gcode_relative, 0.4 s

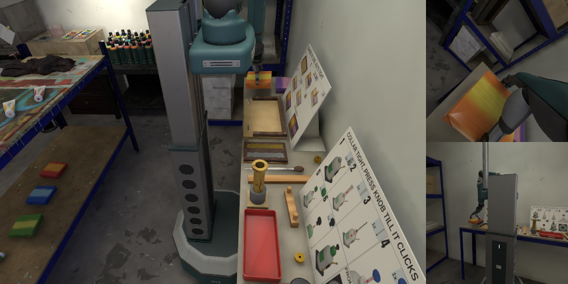R 190 455 94, 15 -1 -99, 9 100 0, 96, tips 15 -23 117, 21 117 117, 4 117 120. Base. Camera 143 -856 735, -13 76 -64, 99 12 -6

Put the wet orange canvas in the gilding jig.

G91 G1 X-34.2 Y-12.8 Z24.4 A0.1 B-0.2 C3.9 S96.0
